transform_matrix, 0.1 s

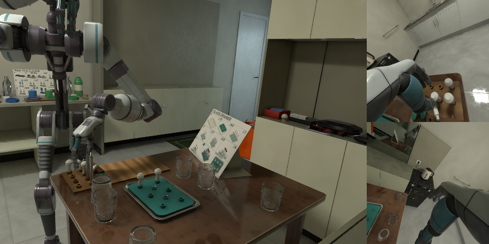R 683 123 621, 0 0 -100, 100 0 0, 119, tips 21 -14 152, 30 130 154, 6 130 155. L 449 144 117, -1 0 -100, -77 64 1, 42, tips 21 -27 153, 33 -90 155, 9 -89 154. Base. Camera 1634 207 572, -92 31 -24, 30 95 7
right matrix: 0.000 1.000 0.001 0.683 1.000 0.000 0.000 0.123 0.000 0.001 -1.000 0.621; gripper: 0.119; thumb: 0.021 -0.014 0.152; index: 0.030 0.130 0.154; middle: 0.006 0.130 0.155
left matrix: -0.635 -0.772 -0.008 0.449 -0.772 0.635 0.005 0.144 0.001 0.009 -1.000 0.117; gripper: 0.042; thumb: 0.021 -0.027 0.153; index: 0.033 -0.090 0.155; middle: 0.009 -0.089 0.154
base: 0.000 0.000 0.000

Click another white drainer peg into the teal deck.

left matrix: -0.635 -0.772 -0.009 0.449 -0.772 0.635 0.005 0.145 0.002 0.010 -1.000 0.092; thumb: 0.021 -0.026 0.153
